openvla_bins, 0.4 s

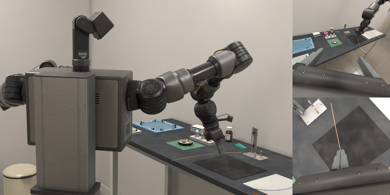R 331 238 1870, 38 90 23, 15 18 -97, 0. L -201 -21 2038, 91 41 7, -5 27 -96, 110. Camera 1477, 2 -98 -18

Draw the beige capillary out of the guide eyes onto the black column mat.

151 134 112 129 175 139 7 128 128 128 128 128 128 255
